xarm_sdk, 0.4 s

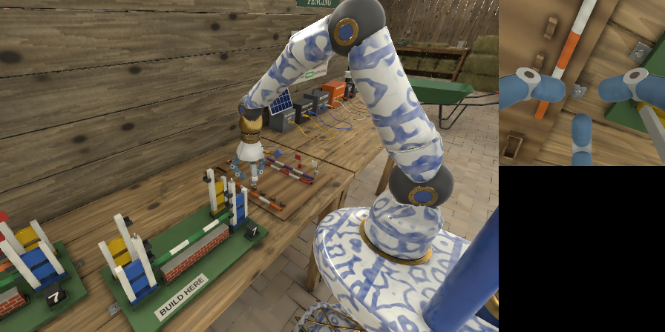R 496 59 940, 0 1 -100, 7 100 1, 30, tips 0 -23 133, 20 11 133, -20 12 133. Base. Camera 37 543 1407, 59 -61 -53, -72 -69 0
arm.set_servo_cartesian([496.3, 58.6, 940.1, 179.6, -0.1, 175.7])
arm.set_gripper_position(182)
arm.move_thumb(0.0, -23.1, 132.9)
arm.move_index(20.4, 11.4, 132.5)
arm.move_middle(-20.0, 11.6, 133.1)
base.move(0.0, 0.0, 0.0)

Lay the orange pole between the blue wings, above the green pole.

arm.set_servo_cartesian([502.0, 46.4, 898.8, 179.6, 0.4, 179.7])
arm.move_index(21.1, 12.1, 132.6)
arm.move_middle(-19.9, 11.6, 133.2)
base.move(0.0, 0.2, 0.0)
